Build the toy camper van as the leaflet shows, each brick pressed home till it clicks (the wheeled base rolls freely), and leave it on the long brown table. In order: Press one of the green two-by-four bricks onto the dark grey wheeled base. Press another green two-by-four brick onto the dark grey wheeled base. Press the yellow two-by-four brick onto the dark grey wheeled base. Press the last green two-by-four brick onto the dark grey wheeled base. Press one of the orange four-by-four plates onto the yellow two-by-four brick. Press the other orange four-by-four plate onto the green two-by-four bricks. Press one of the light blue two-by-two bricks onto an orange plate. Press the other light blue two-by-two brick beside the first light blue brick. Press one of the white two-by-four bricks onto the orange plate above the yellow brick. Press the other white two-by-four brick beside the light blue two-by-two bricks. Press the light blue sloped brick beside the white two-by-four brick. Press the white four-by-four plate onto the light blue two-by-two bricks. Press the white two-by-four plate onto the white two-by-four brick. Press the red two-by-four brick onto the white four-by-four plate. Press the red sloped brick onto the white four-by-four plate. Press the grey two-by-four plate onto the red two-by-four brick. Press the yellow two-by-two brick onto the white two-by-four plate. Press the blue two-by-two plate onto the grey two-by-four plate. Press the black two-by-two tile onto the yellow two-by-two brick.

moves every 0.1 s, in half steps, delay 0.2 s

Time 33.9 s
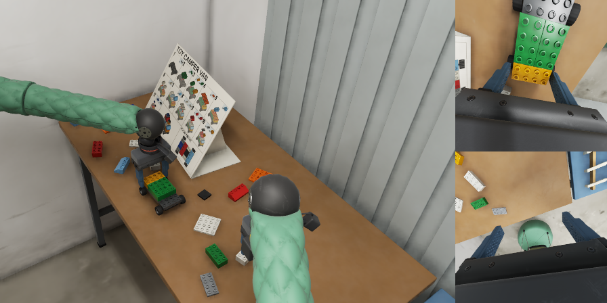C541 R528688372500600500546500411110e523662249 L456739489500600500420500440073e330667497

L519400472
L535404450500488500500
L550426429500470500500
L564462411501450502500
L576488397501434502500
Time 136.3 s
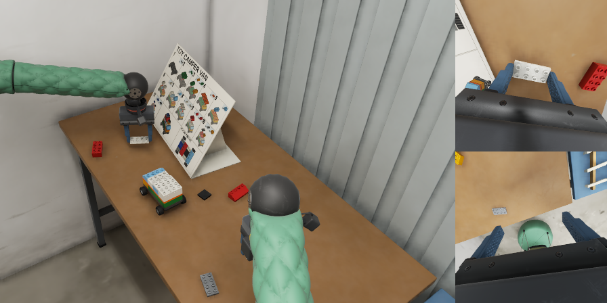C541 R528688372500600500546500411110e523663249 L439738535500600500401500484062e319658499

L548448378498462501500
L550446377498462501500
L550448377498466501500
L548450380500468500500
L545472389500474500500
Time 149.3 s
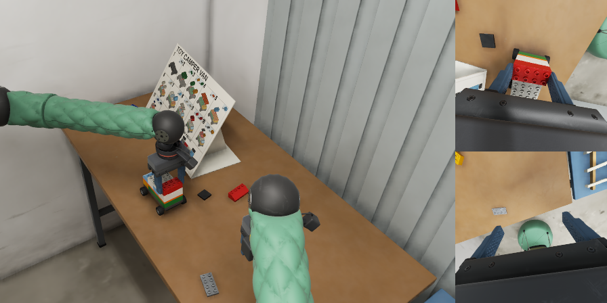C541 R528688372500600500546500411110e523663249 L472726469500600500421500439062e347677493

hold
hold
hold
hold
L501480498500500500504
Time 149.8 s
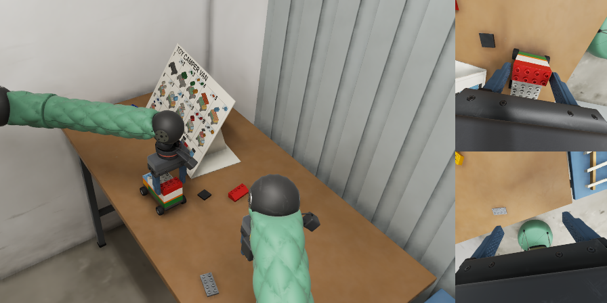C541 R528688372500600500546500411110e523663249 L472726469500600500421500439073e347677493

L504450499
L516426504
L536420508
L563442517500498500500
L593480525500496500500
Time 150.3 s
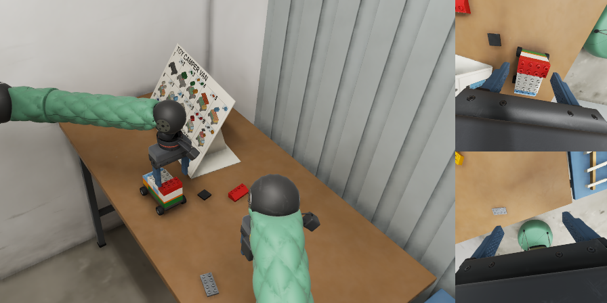C541 R528688372500600500546500411110e523663249 L475715471500600500421500439077e351674494

L606524529501492502500
L613550530502490499500
L609566531502490499500
L606570529502490499500e609518454
L602568527501492498500e607512452
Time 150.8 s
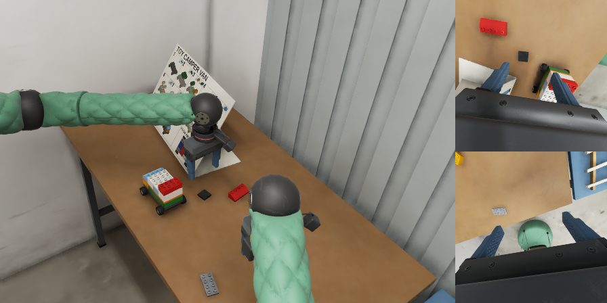C541 R528688372500600500546500411110e523663250 L501720479499600499425499434077e375678487

L593562525501492498500
L573558520
L546548514504496499500
L521534506
L506514500
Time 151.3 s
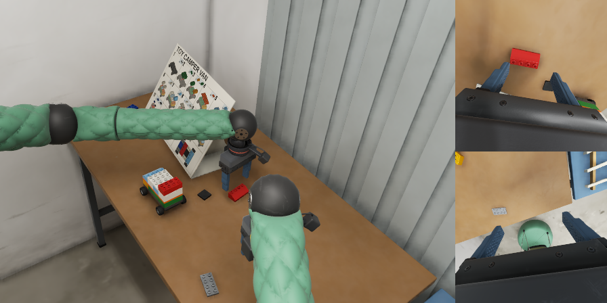C541 R528688372500600500546500411110e523663249 L521735485499600499429498430077e393679479

L500502500
hold
hold
hold
hold
L498498499
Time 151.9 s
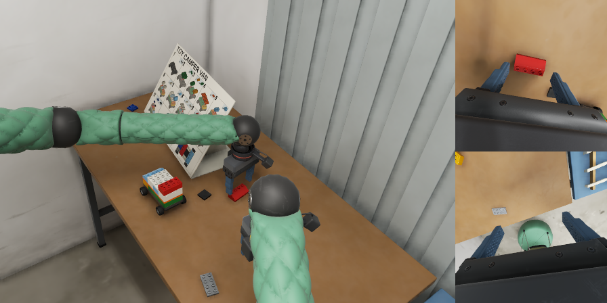C541 R528688372500600500546500411110e523663249 L523739485499600500429500429077e396681477

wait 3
L501512502
L501526502
L500532500
L499528498
L499520498
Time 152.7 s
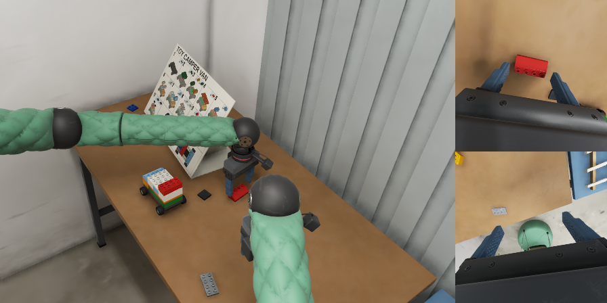C541 R528688372500600500546500411110e523663249 L523742486499600500429500429077e396681477

L499512498
hold
L498498499
L498496499499500498460
L498496499500500500460
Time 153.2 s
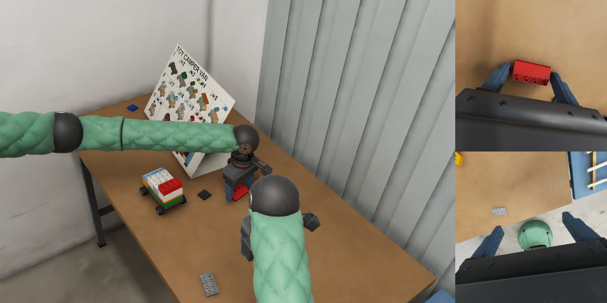C541 R528688372500600500546500411110e523663249 L523747486499600500429500429077e397683475

L499496498500500500460
L499496498500500500460
L498496499500500500490
L498496499500500500490
L499496498500500500490
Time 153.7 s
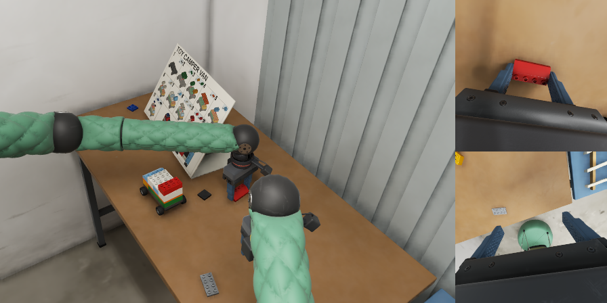C541 R528688372500600500546500411110e523663249 L523747486500600500429500429062e397683475

hold
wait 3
L491468496500490500500
L482442495500478500500
L467432493500454500500
L454444491500436500500
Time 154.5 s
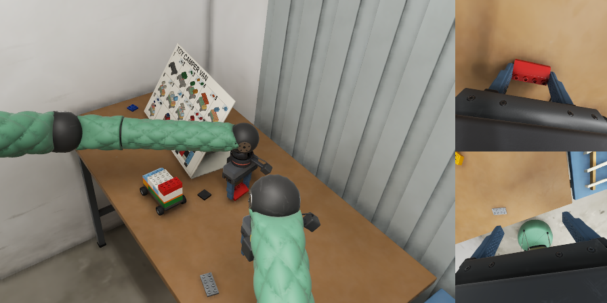C541 R528688372500600500546500411110e523663249 L522742486500600500434500424062e394682477

L448454492500424500500
L450462492500422500500e472514504
L452466491498422501500
L455468490498422501500
L455470490498422501500
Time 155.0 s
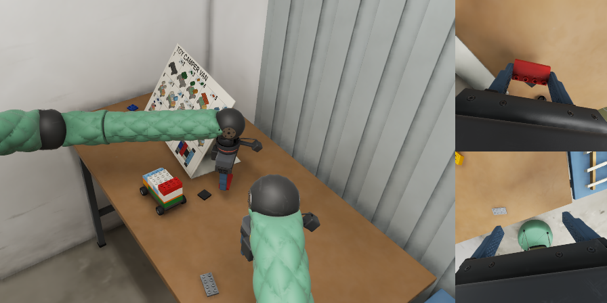C541 R528688372500600500546500411110e523663249 L510731484500600500492500400062e383686480

L456468492501422502500
L456470492501422502500
L459470489500422500500
L457470490500422500500e483520490
L460470491501424502500e481492512
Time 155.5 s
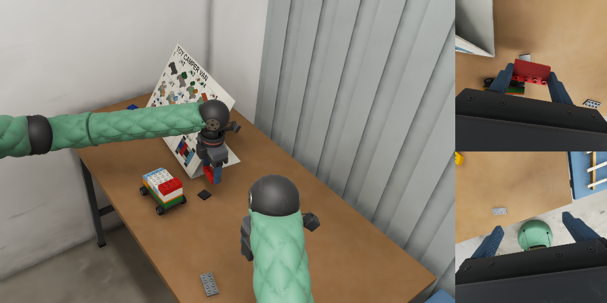C541 R528688372500600500546500411110e523663249 L499724482501600500558500418062e374692479

L458468493501422502500e475468530
L458470493500422500500e471460536
L455468490498422499500e470472525
L455470490498422501500e471476521
L453472489498424501500e471474521
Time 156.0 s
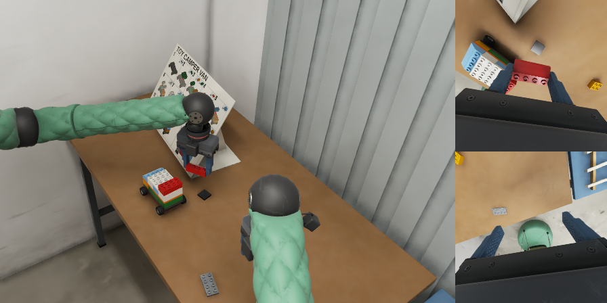C541 R528688372500600500546500411110e523663249 L490717480500600501594500467062e366688484

L449470490500422500500e465462529
L440472488500420500500e458476521
L436480489500424500500e456498507
L435502486498434501500e453514497
L438524487498448501500e452518493
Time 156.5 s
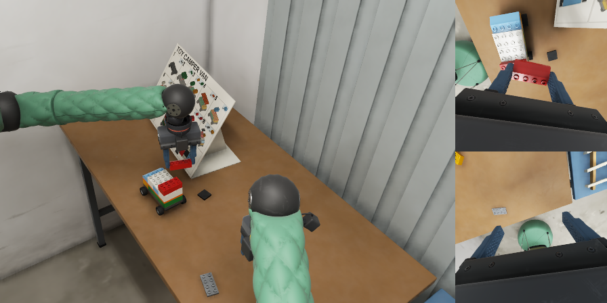C541 R528688372500600500546500411110e523663249 L477711478501600500594499534062e354680491

L458540491501472502500
L480542495501490502500
L495528497
hold
hold
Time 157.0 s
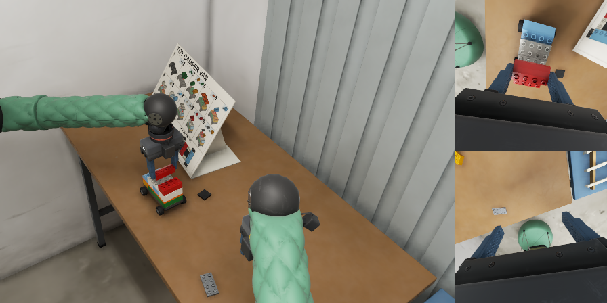C541 R528688372500600500546500411110e523663249 L466719476500600500579501561062e342683489

hold
hold
hold
L501496496
hold
hold
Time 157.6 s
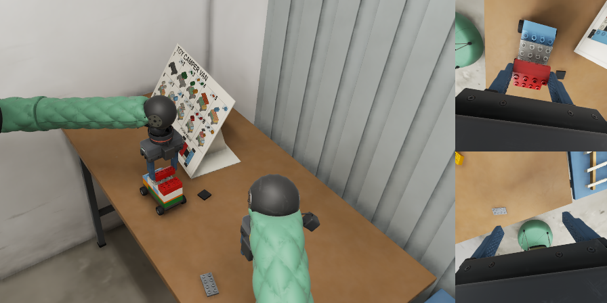C541 R528688372500600500546500411110e523663249 L466719476500600500579500561062e342683489

hold
L499502496
L499510496
L501516496
L501518496
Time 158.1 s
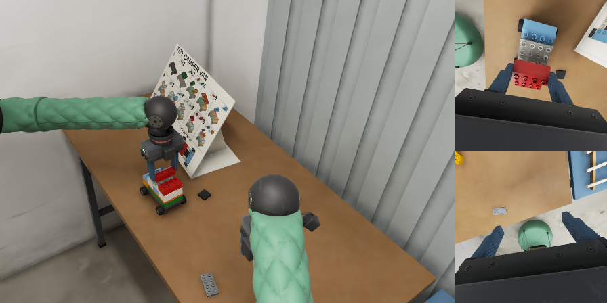C541 R528688372500600500546500411110e523663249 L466720476500600500579500561062e342683489

L501516496
L499512496
L499508498
L499506498
L500502500
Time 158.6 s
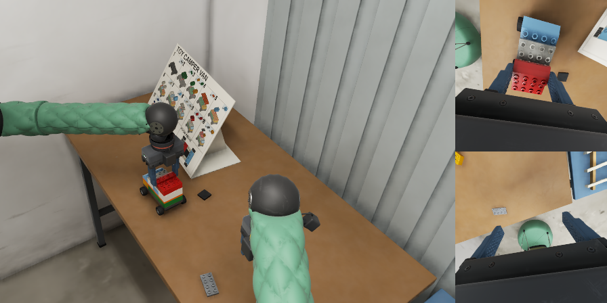C541 R528688372500600500546500411110e523663249 L467725475500600500579500561062e342685488

L502500501
L502504499
L499510498
L497514497
L498516499
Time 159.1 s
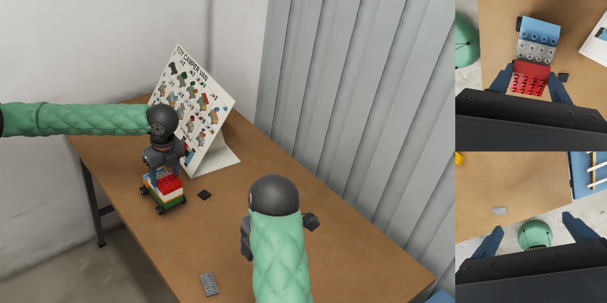C541 R528688372500600500546500411110e523663249 L467726476499600500579501561062e342685488

L499518496
L499516496
L499510498
L498500499
L498498499
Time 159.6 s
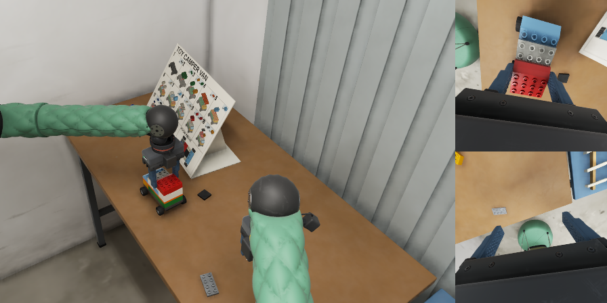C541 R528688372500600500546500411110e523663250 L467726475500600500579500561062e342686488

hold
hold
hold
hold
hold
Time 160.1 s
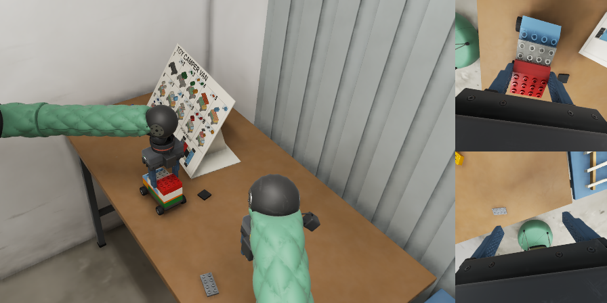C541 R528688372500600500546500411110e523663249 L467726476500600500579500561062e342686488

L499498496500500500521
hold
hold
hold
hold
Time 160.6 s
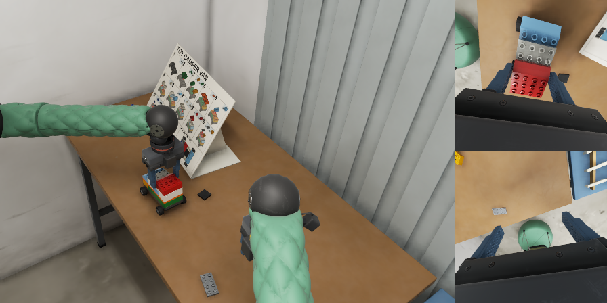C541 R528688372500600500546500411110e523663249 L467726475500600500579500561077e342686488

hold
L498482501
L495456504
L495448504500500500460
L496468501500500500460
L499490498500500500463
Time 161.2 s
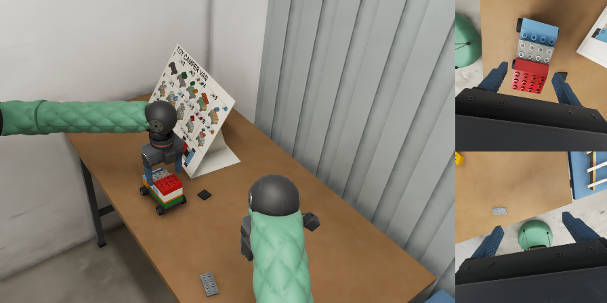C541 R528688372500600500546500411110e523663249 L466721476500600500579500561083e342685488

hold
hold
hold
L497500497
L497506497
L499510498
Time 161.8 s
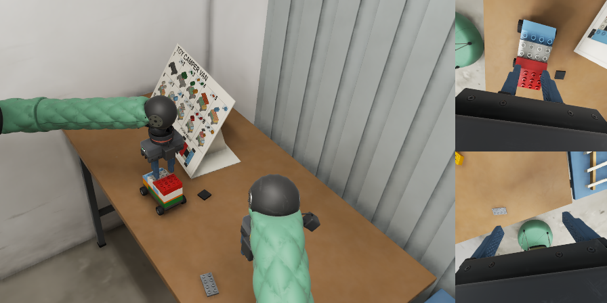C541 R528688372500600500546500411110e523663249 L466720476500600500579500561038e342684489

L499512498
L499510498
L499510498
L499514498
L498520499
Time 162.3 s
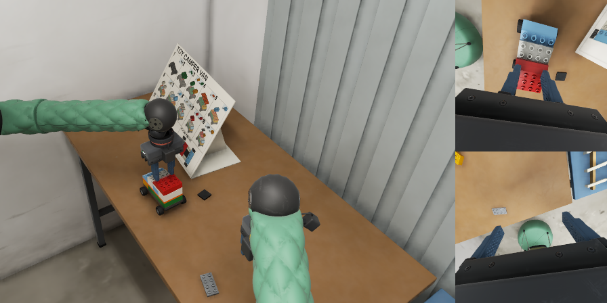C541 R528688372500600500546500411110e523663249 L466722476500600500579500561038e341684489

L498526499
L498530499
L498532499
hold
L496520501
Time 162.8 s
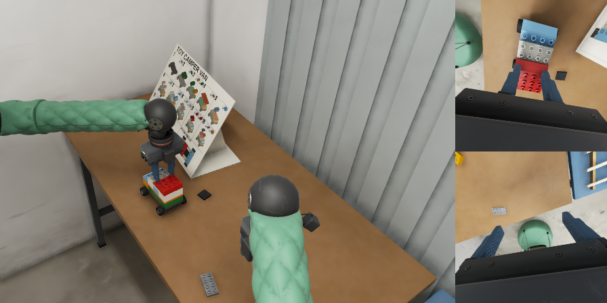C541 R528688372500600500546500411110e523663250 L466722476501600499579500561038e342685488

L496500501e507496502
L496490501
L498490499
L496490495502500499500
hold
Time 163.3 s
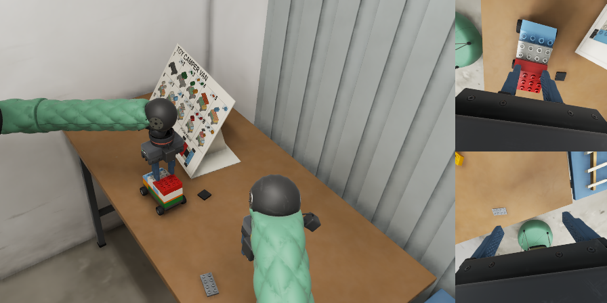C541 R528688372500600499546500411110e523663250 L466722477500600499579501561038e342684489

hold
hold
hold
L502500499
hold
